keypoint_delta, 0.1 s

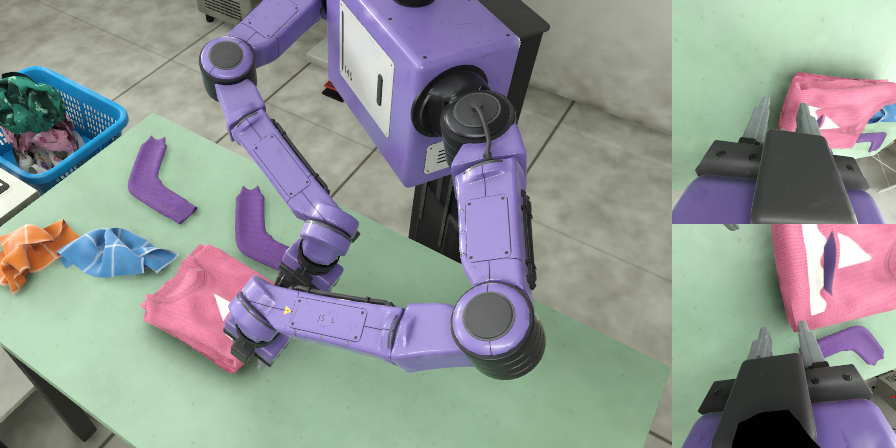R -74 946 632, -29 96 3, -80 -26 53, 39. L -146 946 521, -18 96 20, -81 -26 53, 40. Base. Camera 1835, 0 76 65, 100 0 0

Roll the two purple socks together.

R496475503516500488514510489 L496476502515508491516499490 B500500500
